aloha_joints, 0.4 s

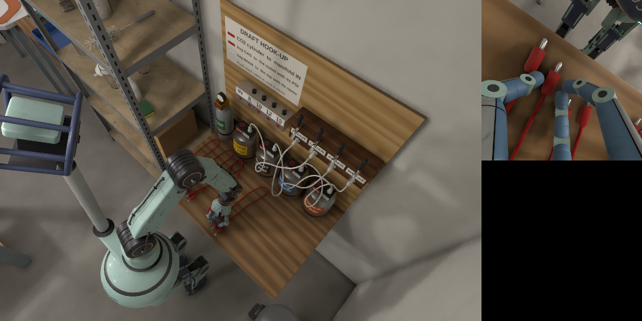R joints 15 29 120 -3 48 -105, 263 -97 26, -45 4 -89, -2 100 6, 20, tips 0 -34 146, 9 5 147, -9 5 147. Torso joints 227. Base. Camera 4 -505 1444, 36 33 -87, 68 -74 0
[0.256, 0.512, 2.092, -0.044, 0.838, -1.830, 0.14, 0.000, -0.034, 0.146, 0.009, 0.005, 0.147, -0.009, 0.005, 0.147, 0.227, 0.000, 0.000, 0.000]

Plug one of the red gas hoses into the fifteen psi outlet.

[0.255, 0.539, 2.089, -0.043, 0.813, -1.829, 0.14, 0.000, -0.034, 0.146, 0.009, 0.005, 0.146, -0.009, 0.005, 0.146, 0.227, 0.000, 0.000, 0.000]
